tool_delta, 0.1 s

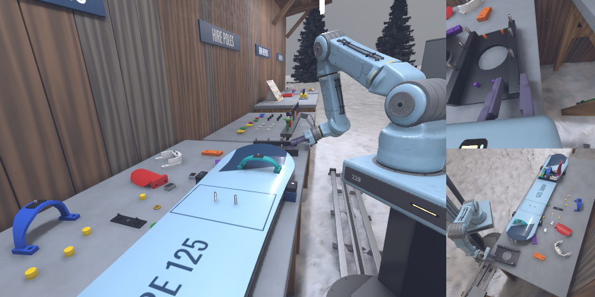R 306 298 996, -90 36 24, 26 1 97, 28. Base. Camera 325, -2 30 95, 100 7 0

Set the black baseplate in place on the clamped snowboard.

R500500500500500500500 B500500500
